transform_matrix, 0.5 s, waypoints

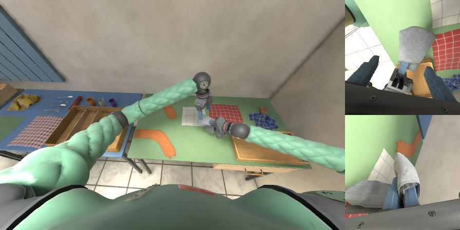R 569 -241 1022, 61 59 -53, 25 48 84, 9. L 576 -200 1121, -19 -24 -95, 80 -60 0, 85. Base. Head 0 52. Camera 137 -7 1667, 61 0 -79, 0 -100 0
right matrix: -0.751 0.253 0.610 0.569 0.644 0.483 0.593 -0.241 -0.145 0.838 -0.526 1.022; gripper: 0.009
left matrix: 0.566 0.803 -0.188 0.576 0.764 -0.597 -0.245 -0.200 -0.309 -0.005 -0.951 1.121; gripper: 0.085
base: 0.000 0.000 0.000
head: 0.000 0.907

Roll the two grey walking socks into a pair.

right matrix: -0.760 -0.166 0.629 0.562 0.415 0.620 0.666 -0.236 -0.500 0.767 -0.402 1.027; gripper: 0.006
left matrix: 0.566 0.803 -0.188 0.576 0.764 -0.596 -0.245 -0.200 -0.309 -0.005 -0.951 1.121
